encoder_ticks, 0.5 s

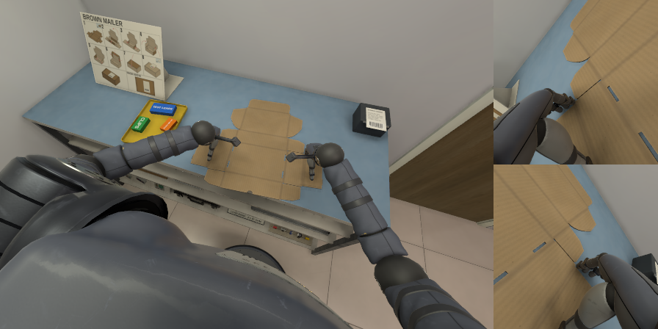R joints 30 10 -48 85 9 -71 23, 554 -28 817, -1 -16 -99, 92 39 -7, 96, tips 15 -12 123, 21 106 124, 4 108 125, -13 107 122, -28 104 102. L joints 10 51 -35 108 13 -74 56, 460 357 817, -13 16 -98, -95 -31 7, 96, tips 15 12 123, 21 -106 124, 3 -108 125, -13 -107 122, -28 -104 102. Torso joints 770. Base. Head 26 60. Camera 109 29 1465, 45 22 -87, 44 -90 0
2390,2162,1498,3010,2147,1245,2304,96,15,-12,123,21,106,124,4,108,125,-13,107,122,-28,104,102,2159,2627,1654,3274,2201,1204,2681,96,15,12,123,21,-106,124,3,-108,125,-13,-107,122,-28,-104,102,770,0,0,2048,2345,2731

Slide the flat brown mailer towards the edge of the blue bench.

2255,2286,1520,3236,2120,1178,2356,96,15,-12,123,21,106,124,4,103,126,-13,107,122,-28,104,102,2096,2625,1623,3387,2143,1164,2712,96,15,12,123,21,-106,124,5,-103,126,-13,-107,122,-28,-104,102,770,0,0,2048,2345,2730
